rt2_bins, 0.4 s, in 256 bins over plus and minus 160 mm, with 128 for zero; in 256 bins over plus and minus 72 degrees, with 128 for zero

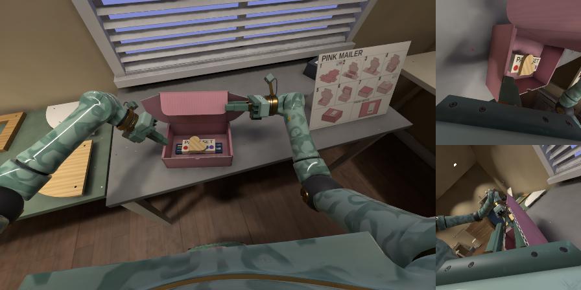R 547 -84 196, 7 100 0, 88 -6 -46, 22. L 501 148 94, -4 -58 -81, -7 -81 58, 0. Base. Head -6 56. Camera 150 -7 564, 56 -6 -83, -11 -99 0

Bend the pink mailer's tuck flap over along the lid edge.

0 118 122 140 130 149 128 122 128 128 128 128 128 128 255 128 128 128 128 128
